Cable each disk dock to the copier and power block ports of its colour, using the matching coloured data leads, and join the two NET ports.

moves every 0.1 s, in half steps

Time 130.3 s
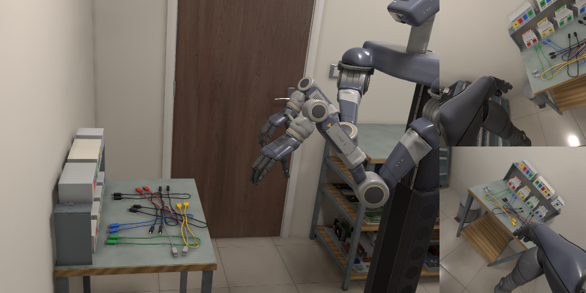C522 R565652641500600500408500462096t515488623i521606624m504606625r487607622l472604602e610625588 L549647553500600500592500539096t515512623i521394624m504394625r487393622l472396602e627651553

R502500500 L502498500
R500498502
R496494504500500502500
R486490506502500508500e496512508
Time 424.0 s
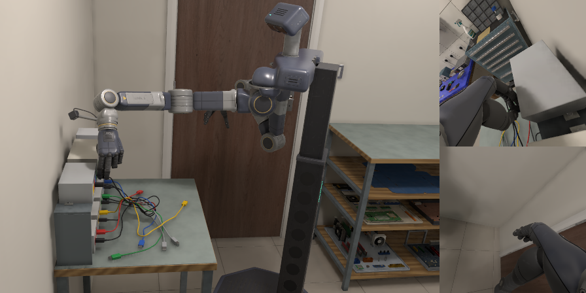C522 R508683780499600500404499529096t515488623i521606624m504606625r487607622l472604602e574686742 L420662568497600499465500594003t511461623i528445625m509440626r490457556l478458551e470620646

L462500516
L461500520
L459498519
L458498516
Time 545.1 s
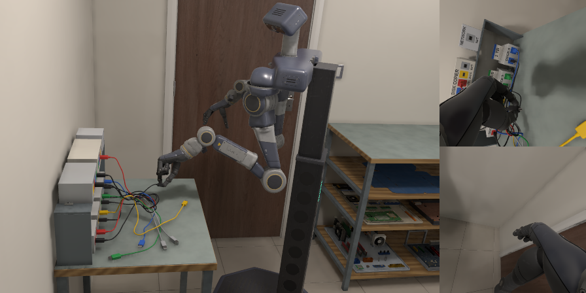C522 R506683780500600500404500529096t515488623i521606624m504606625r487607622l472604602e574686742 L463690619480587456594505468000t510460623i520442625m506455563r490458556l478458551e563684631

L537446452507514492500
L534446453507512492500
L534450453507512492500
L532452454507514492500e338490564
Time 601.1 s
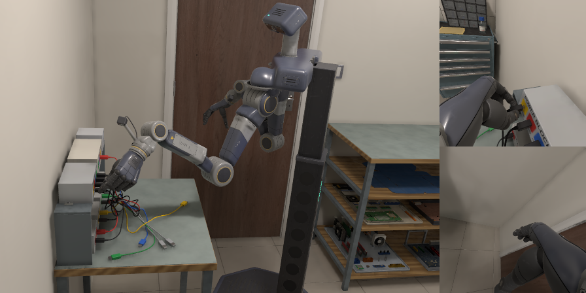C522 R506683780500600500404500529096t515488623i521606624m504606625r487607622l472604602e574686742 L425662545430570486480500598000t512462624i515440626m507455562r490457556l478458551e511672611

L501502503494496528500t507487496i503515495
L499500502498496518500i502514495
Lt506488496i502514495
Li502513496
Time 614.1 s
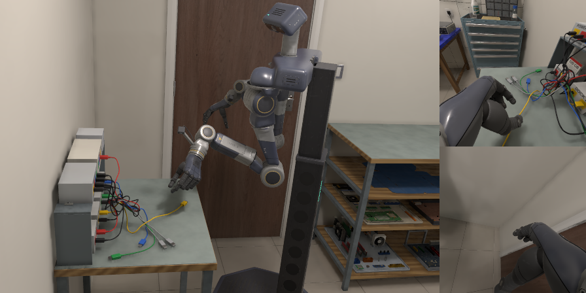C522 R506683780500600500404500529096t515488623i521606624m504606625r487607622l472604602e574686742 L471688606439576479467500595013t515473624i515433626m507456574r490460567l479461560e564684644

L504500500500518500500
L504500500500532500500
L506500500500536500500
L505502504500536500500
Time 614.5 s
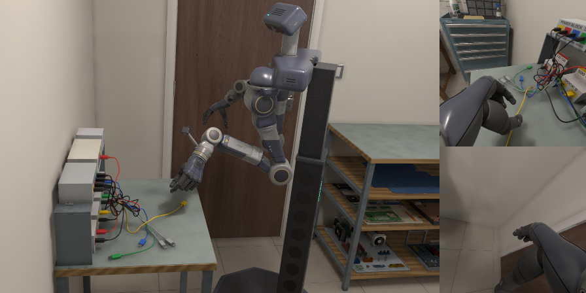C522 R507683780500600500404500529096t515488623i521606624m504606625r487607622l472604602e574686742 L472688606436577492487500599012t515472624i515434626m507456574r490460567l479461560e573681645

L505502504500536500500
L503502503502536501500e543480499
L505502504501538503500e540478485
L504504506499538502500
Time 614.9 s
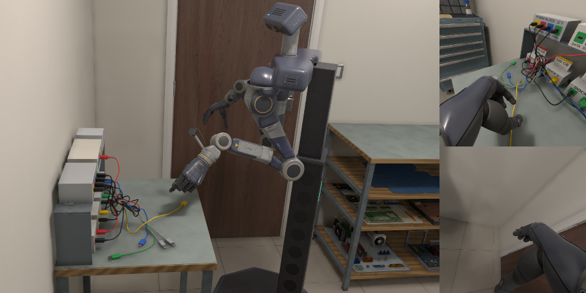C522 R506683780500600500404500529096t515488623i521606624m504606625r487607622l472604602e574686742 L472689608436576511516499599012t515472624i515434626m507456574r490460567l479461560e582676645

L504504506500536500500
L504504506500536500500
L504508508500536500500
L504510508500536500500
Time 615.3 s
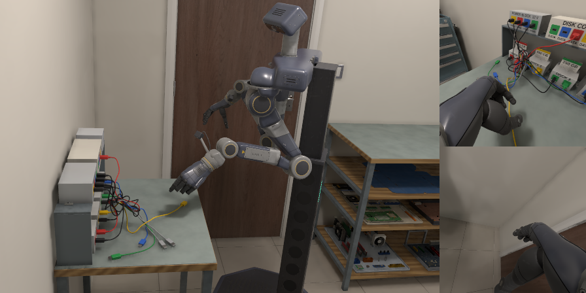C522 R506683780500600500404500529096t515488623i521606624m504606625r487607622l472604602e574686742 L473690610442577528543500591012t515472624i515434626m507456574r490460567l479461560e587673642

L506510507500536500500e520484456
L505510508502538501500
L504512508502538501500
L504512508499536502500
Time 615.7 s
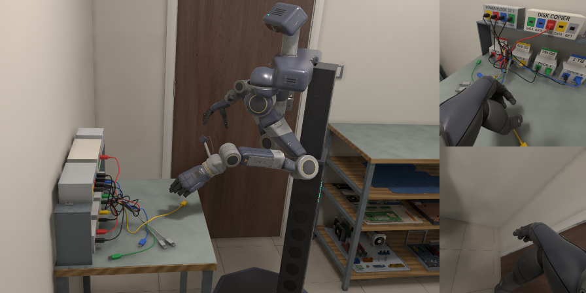C522 R507683780500600500404500529096t515488623i521606624m504606625r487607622l472604602e574686742 L474692612451577542564499577012t515472624i515434626m507456574r490460567l479461560e591670631

L504514508499536502500
L504516508500536500500
L504514506500536500500
L504514506500536500500
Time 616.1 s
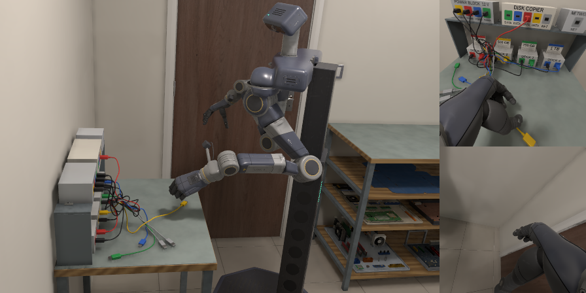C522 R507683780500600500404500529096t515488623i521606624m504606625r487607622l472604602e574686742 L475696614466577554585500553012t515472624i515434626m507456574r490460567l479461560e591667619

L502514505502536501500
L502512505502538501500
L502512505499538502500
L500512504499536502500
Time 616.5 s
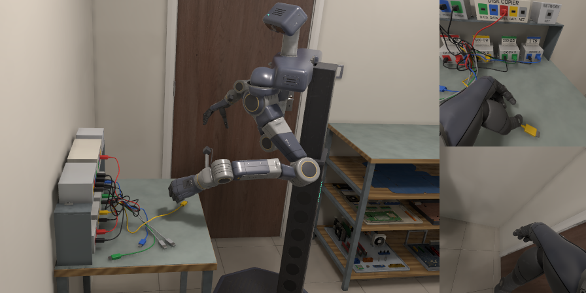C522 R506683780500600500404500529096t515488623i521606624m504606625r487607622l472604602e574686742 L476699616483576562596500527012t515472624i515434626m507456574r490460567l479461560e586666608

L500510504500536500500e467496456
L500510504500536500500e464494453
L500510504500536500500
L500508504500536500500
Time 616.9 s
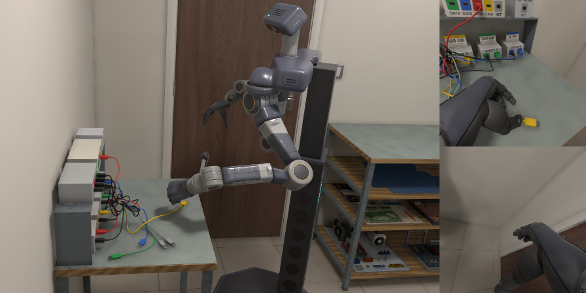C522 R506683780500600500404500529096t515488623i521606624m504606625r487607622l472604602e574687742 L477702617501576565600500499012t515472624i515434626m507456574r490460567l479461560e578665599

L500508504500536500500
L500508504500536500500e451498471
L500506504500536500500e450498473
L500506504500532500500
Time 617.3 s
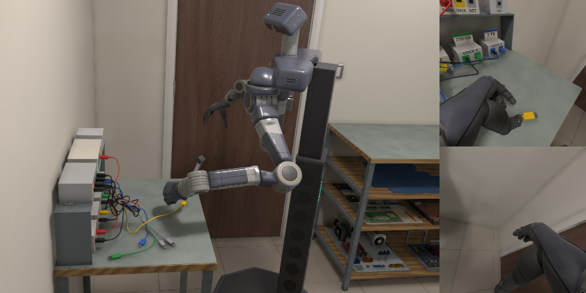C522 R506683780500600500404500529096t515488623i521606624m504606625r487607622l472604602e574686742 L477703617519576562596500471012t515472624i515434626m507456574r490460567l479461560e567664591

L501504503500518500500
L503502503
hold
L504500501
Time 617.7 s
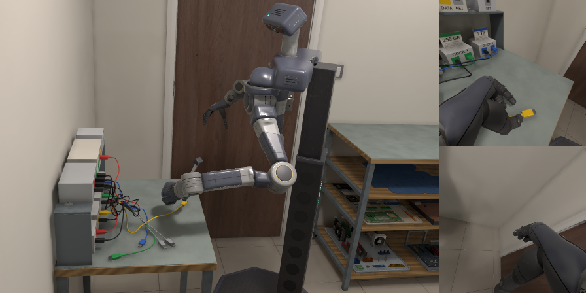C522 R506683780500600500404500529096t515488623i521606624m504606625r487607622l472604602e574686742 L477704618524576560593500463012t515472624i515434626m507456574r490460567l479461560e564663589

hold
hold
L505510510499502502500
L509522521
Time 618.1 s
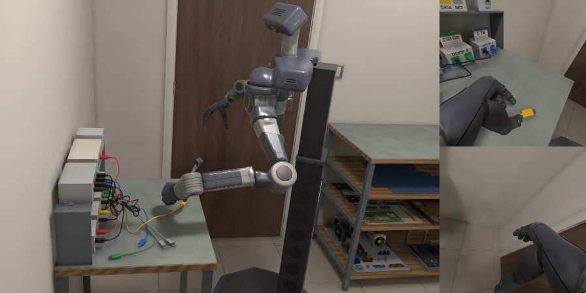C522 R506683780500600500404500529096t515488623i521606624m504606625r487607622l472604602e574686742 L477705619524576560593501462012t515472624i515434626m507456574r490460567l479461560e564664590

L512528526500502500500
L512528526500504500500
L509526521
L508520514498502499500
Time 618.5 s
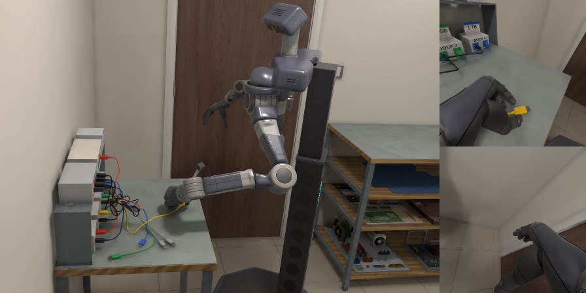C522 R506683780500600500404500529096t515488623i521606624m504606625r487607622l472604602e574686742 L479712624525576560592501461012t515472624i515434626m507456574r490460567l479461560e565667593

L505510508
hold
Lt499500500
hold
Lt499496500i500505500
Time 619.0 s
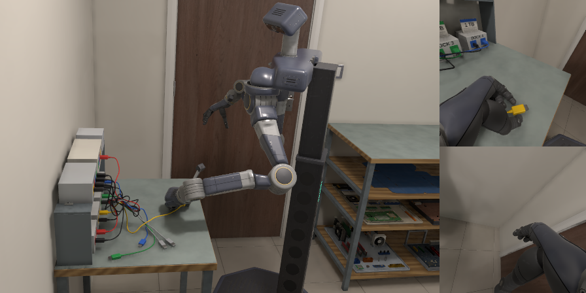C522 R506683780500600500404500529096t515488623i521606624m504606625r487607622l472604602e574686742 L480713625526576559592500460012t516472624i515434626m507456574r490460567l479461560e565667594

Li500506500
Lt499495500i500507500
L502502501t499494500i500507500
Lt499494500i501507500
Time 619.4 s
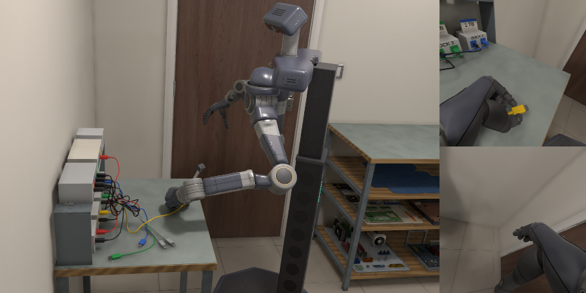C522 R507683780500600500404500529096t515488623i521606624m504606625r487607622l472604602e574686742 L480713624526576559592500460007t516470625i515440627m506456574r490460567l479461560e565667594

Lt499497499i500504499
Lt499493497i501507497m500500499r500499499l500500499
L502502501t500488496i502511496m500500497r500500497l500500497
Lt500489497i502510497l501500497
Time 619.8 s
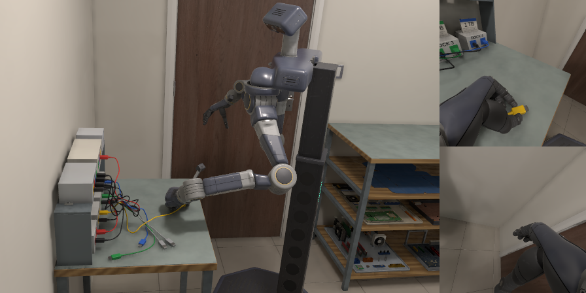C522 R507683780500600500404500529096t515488623i521606624m504606625r487607622l472604602e574686742 L480713624526576559592500460006t516470625i516442626m507456573r490460565l479461559e565667594

Lm500500497r500500497
Lm500500497r500500497l501499497
Lm500500497r500500497
hold
Lm500500497r500500497l500500498
hold
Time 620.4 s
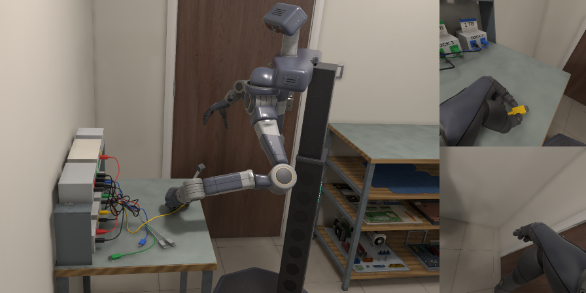C522 R507683780500600500404500529096t515488623i521606624m504606625r487607622l472604602e574686742 L480713624526576559592500460006t516470625i516442626m507456567r490460560l479460554e565667594

Lt500486496i501511496m500500497r500499497l500500498
Lt501479493i503517493m500500497l500499499
Lt501476492i503521491l500499499
Lt502475491m500499498r499499499l500499499
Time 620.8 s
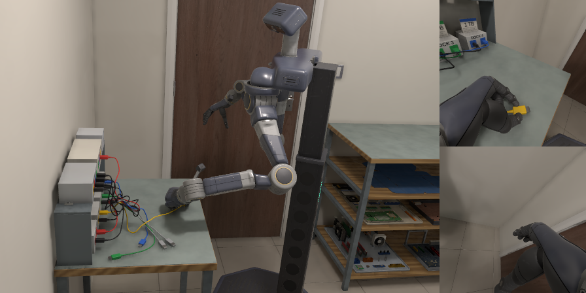C522 R507683780500600500404500529096t515488623i521606624m504606625r487607622l472604602e574686742 L480713625526576559592500460004t516469624i525444626m507456564r490459558l479459552e565667594

Lt501476492l500499499
Lt503477492i492519490r500499499
Lt506481493i492515492m500500499r500499499
Lt507489497i493509496m500501500r500498499
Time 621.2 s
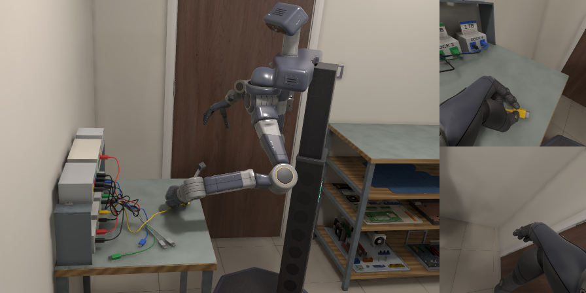C522 R507683780500600500404500529096t515488623i521606624m504606625r487607622l472604602e574686742 L480711625526576560592501460000t513463623i518450623m507455563r490458557l478458551e565667594

L497510497t505494498i499504498r500499500
L498510493t502499500i506501501m500500501r500501500
L500504494t500501500i507499501m500499500
Lt499502500i505498500r500501500
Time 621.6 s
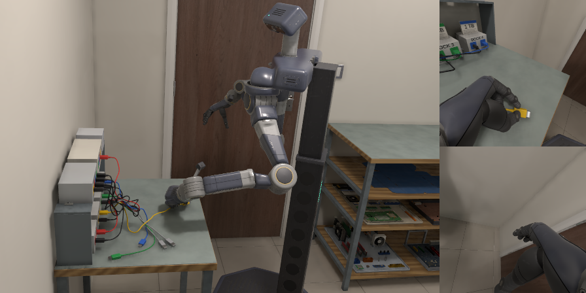C522 R506683780500600500404500529096t515488623i521606624m504606625r487607622l472604602e574686742 L480712625526576559592500460000t515464623i524448625m507455563r490459557l478458551e565667593

Lt498504500i502497499
Lt499507500i501491500m500501502r500500502l500501501
Lt500509500i497486501m500501505r500501504l500500503
Lt501507501i493488502m500502507r500501503l500501503
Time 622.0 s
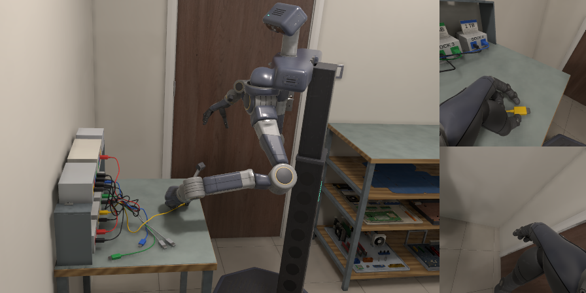C522 R506683780500600500404500529096t515488623i521606624m504606625r487607622l472604602e574686742 L480712624526577559592500460011t514472623i524437625m507456567r490459559l478459553e565667594

Lt501502501i492494501m500501507r500501506l501503504
Lt501500501m500500506l501502504
Li497500500r500500504
Li498500500l500500502
Lr500500502l500500502
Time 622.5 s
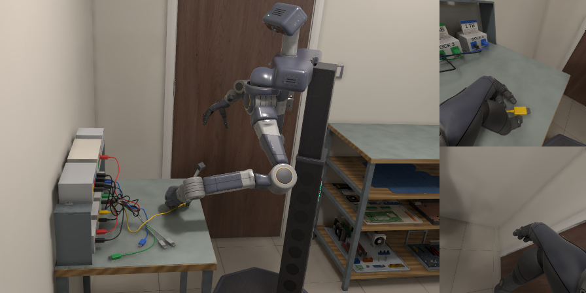C522 R506683780500600500404500529096t515488623i521606624m504606625r487607622l472604602e574686742 L480712624526577559592500460013t515473625i516433626m507456574r490460565l479461559e565667594

hold
Li499500500
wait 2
L503498503501512503500t500498500i500502500
L504498508502526507500
L502502507502530507500
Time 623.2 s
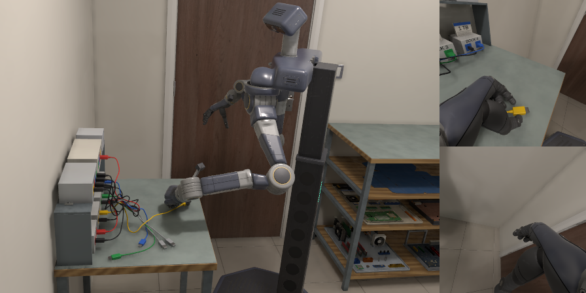C522 R507683780500600500404500529096t515488623i521606624m504606625r487607622l472604602e574686742 L480712625529577557587502451012t515472625i515434626m507456574r490460566l479461559e562666592

L501504503500526506500
L502504501499516504500
L502504501
hold
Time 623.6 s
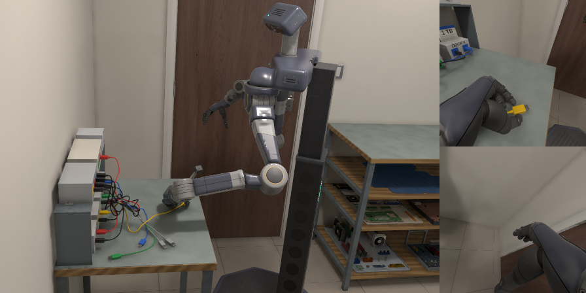C522 R506683780500600500404500529096t515488623i521606624m504606625r487607622l472604602e574686742 L480713625534578553580505441011t516471625i515435626m507456574r490460566l479461559e557665590

hold
hold
Lt499496500i500505500
L503498503i500506500
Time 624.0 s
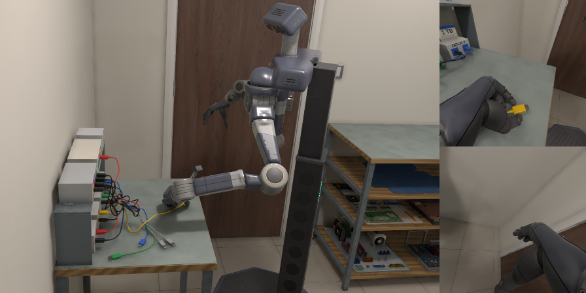C522 R506683780500600500404500529096t515488623i521606624m504606625r487607622l472604602e574686742 L480713625534578552580504441009t516470625i515437626m507456574r490460566l479461559e557665589

Lt499495500i500506500
Lt500495500i501507500
Lt501496498i501505498
Lt501491497i502509496m500500497r500500497l500499498
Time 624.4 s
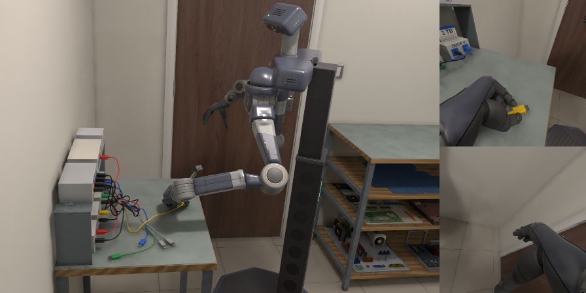C522 R506683780500600500404500529096t515488623i521606624m504606625r487607622l472604602e574686742 L480713625534578553580505441005t515469625i516440626m507456574r490460566l479461559e557665590

Lt501492497l501500497
Lt500494499i500504499m500500497r500500497
Lt500495499m500500497r500500497l501500498
Lm500500497l500499498
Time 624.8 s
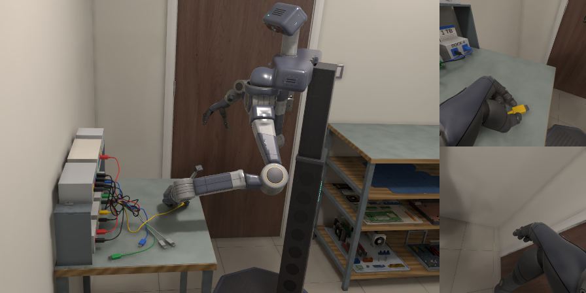C522 R506683780500600500404500529096t515488623i521606624m504606625r487607622l472604602e574686742 L480713625534578553580505441005t515468624i515440626m507456570r490460562l479461556e558665590

Lt501494498i501507498r500499498
Lt501491498i502509497m500500497r500499498l500499498
Li502510497m500500497r500499497l500499498
Lt501490497l500499498
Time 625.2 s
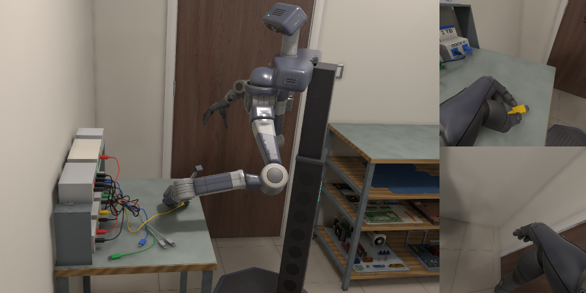C522 R506683780500600500404500529096t515488623i521606624m504606625r487607622l472604602e574686742 L480713625534578553580505441005t515468625i516440626m507456566r491459559l479459553e558665590

Lm500500497r499499497l500499498
Ll500499498
L502498501
Li501510497m500499499r500499499
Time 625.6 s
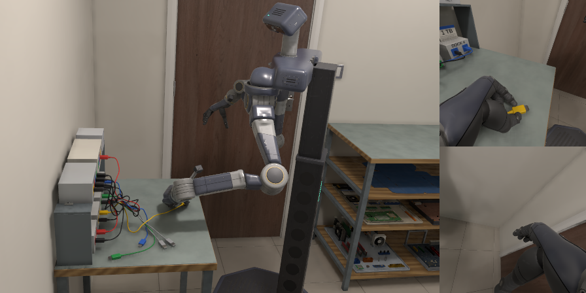C522 R506683780500600500404500529096t515488623i521606624m504606625r487607622l472604602e574686742 L480713625534578553580505441004t515467624i516440626m507456564r490458557l478458551e558665590

Li501511497e498516518
Lr500499499e496534539
Lr500499499e493538547
Le489536547
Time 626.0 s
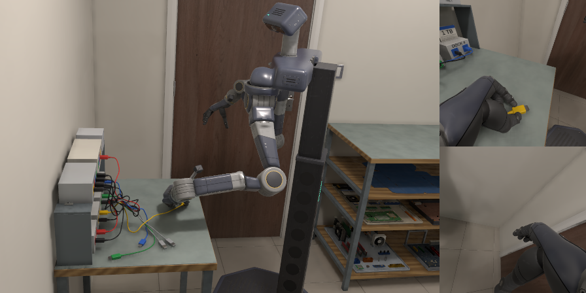C522 R506683780500600500404500529096t515488623i521606624m504606625r487607622l472604602e574686742 L480713625534578553580505441005t515467624i516440626m507455563r490457556l478458551e557671596

Le487534546
L502498501e486524538
L500492500498500495500e489506507
L499484502495498492500e495494485
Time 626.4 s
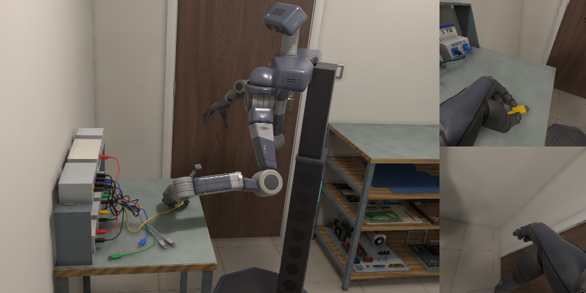C522 R506683780500600500404500529096t515488623i521606624m504606625r487607622l472604602e574686742 L480712625535578552581503441005t515467624i516440626m507455563r490457556l478458551e554676603

L497476501495494496500
L497472501500486500500
L492468504502474501500
L488466508500466500500
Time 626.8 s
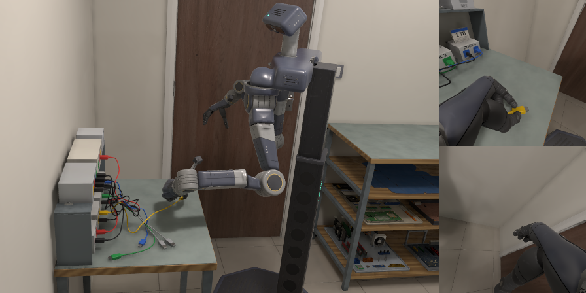C522 R506683780500600500404500529096t515488623i521606624m504606625r487607622l472604602e574687742 L478705626529578556589501454000t516462623i517447624m507455563r490457556l478458551e557676605

L485464512500464500500t501491498i502510497
L482462515500464500500t500494498i501506497
L479462516500464500500t499502502i500499502m499502511r500503510l501503509
L477464517500464500500t499501502
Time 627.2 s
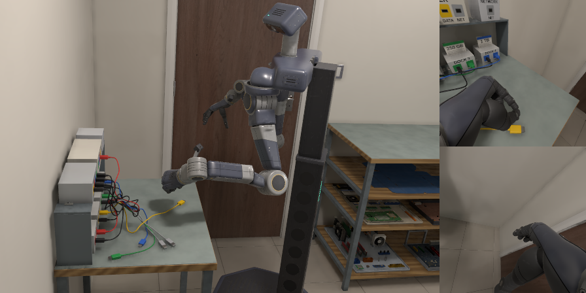C522 R506683780500600500404500529096t515488623i521606624m504606625r487607622l472604602e574687742 L473697629512578562598500480000t515461623i517448625m506457569r490459561l479460555e561680614

L477464517500464500500t499500502i500500502e498518557
L477464515500464500500t500497501i500502500l500500502
L478466513500468500500t500496500
L489480507500482500500t501491497i502510497m500500499r500500499l500500499
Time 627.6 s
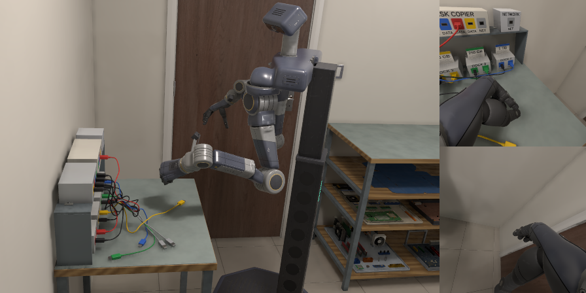C522 R506683780500600500404500529096t515488623i521606624m504606625r487607622l472604602e574686742 L467690633497578563600500505000t515460625i517448626m506457574r490460566l479461560e560684626

Lt502483493i503518493m500500497r500500497l500500497
Lt501489496i502512496l501500497
L503500499500500500500t500496499i500504499m500500497r500500497
Lt500498499i499500500m500500497r500499498l501499498
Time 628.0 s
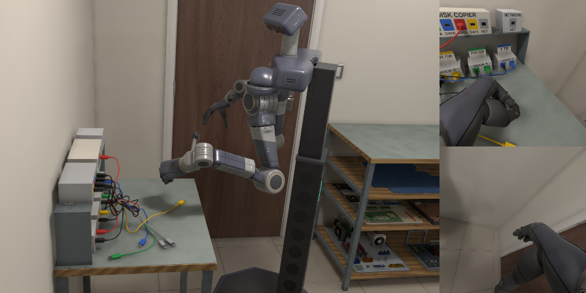C522 R506683780500600500404500529096t515488623i521606624m504606625r487607622l472604602e574686742 L467690632496578563600500506000t515460625i518450625m506457571r490460562l479461557e560684627

L502498501m500500499r500499499l500499499
Lt500495498i500502499m500500501r500499501l500499500
Lt501494498i501504498m500500501r500500501
L507506494500506500500t501497499i501501499l500500501
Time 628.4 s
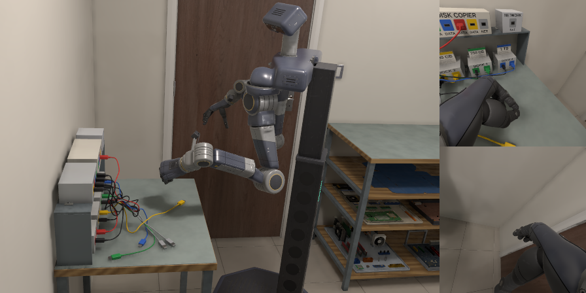C522 R506683780500600500404500529096t515488623i521606624m504606625r487607622l472604602e574686742 L467690632497578563600500506000t514460624i517448625m506457570r490459563l479460556e560684627

L509514486500512500500t500506500i499493501m500500502r500500502l500500502
L513522477502520501500t500513500i498486501m500500503
L517530470502528501500t500514500i498486500m500500504r500500502l500500502
L519536465502532501500t500509500r500500502
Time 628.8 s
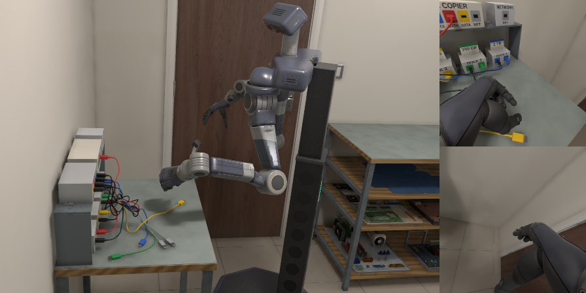C522 R506683780500600500404500529096t515488623i521606624m504606625r487607622l472604602e574686742 L470696627508577563599500488010t515471624i516436626m506457574r490459565l479460559e560681618

L523542461502532501500l500501501
L522542470500532500500
L521540484500532500500
L518532498500526500500
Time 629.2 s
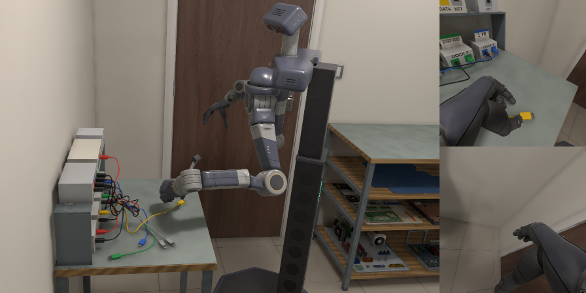C522 R506683780500600500404500529096t515488623i521606624m504606625r487607622l472604602e574686742 L474704621522577560594500466013t515473624i515433626m506457575r490459566l478461559e558677606

L512522509500520500500
L507512509500512500500
L504504506
hold
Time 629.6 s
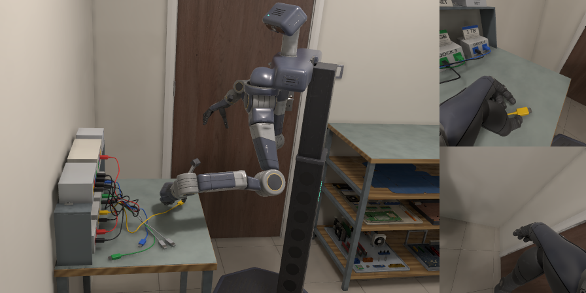C522 R506683780500600500404500529096t515488623i521606624m504606625r487607622l472604602e574686742 L476708623527576558590500457013t515473624i515433626m506457575r490459566l478461559e557676604

hold
L506504507501500503500
L508512514503502503500
L507514515503504503500
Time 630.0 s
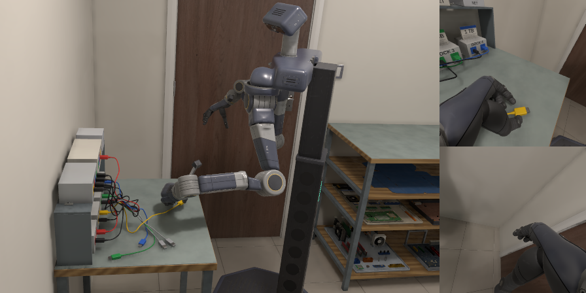C522 R506683780500600500404500529096t515488623i521606624m504606625r487607622l472604602e574686742 L477709625527576559590502456013t515473624i515433626m506457575r490459566l478461559e557677606

L506514513500502504500
L505512508500502504500
L505510504
L505508504
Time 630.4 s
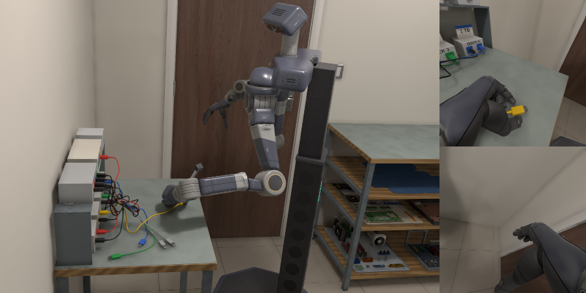C522 R506683780500600500404500529096t515488623i521606624m504606625r487607622l472604602e574686742 L477712626526576559589504455013t515473624i515433626m506457575r490459566l478461559e558678608

L504506501
L502504501
Lt500499500
hold
Lt500499501
Lt500497500i500503500
Lt499496500i500504500
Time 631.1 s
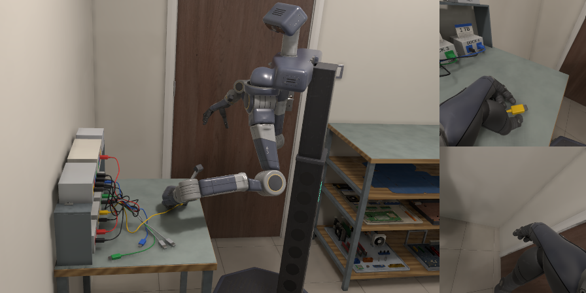C522 R506683780500600500404500529096t515488623i521606624m504606625r487607622l472604602e574686742 L477713626526576559589504455012t516473625i515434626m506457575r490459566l478461559e558678608

Lt499495500i500504500
Lt499495500i500505500
Lt499495500i500505500
Lt499494499i501505500
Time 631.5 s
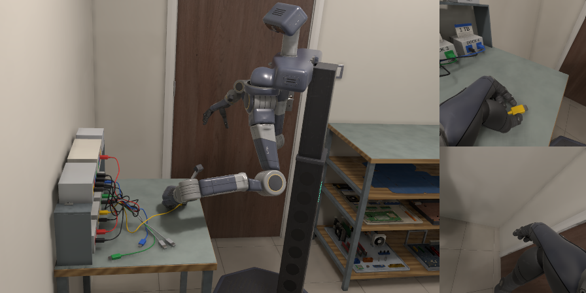C522 R507683780500600500404500529096t515488623i521606624m504606625r487607622l472604602e574686742 L478713626526576559589504455007t516470625i515439626m506457575r490459566l478461559e558678609

Lt499493499i500502500
Lt499495499i501504499m500500499
Lt499491497i501508497m500500497r500500498l501500498
Lt499490497i501510497r500500497
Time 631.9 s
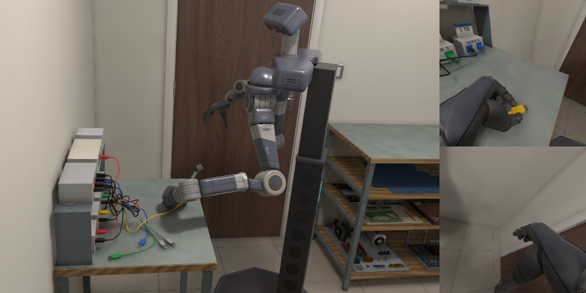C522 R506683780500600500404500529096t515488623i521606624m504606625r487607622l472604602e574686742 L478713626526576559589504455005t516468625i516440626m506457574r490459566l478461559e558678609

Lt499489497i501510497m500500497l501499497
Lm500500497r500500497
Lm500500497r500500497l501500498
Lm500500497l500500498
Lm500500497r500500497l500500498
hold
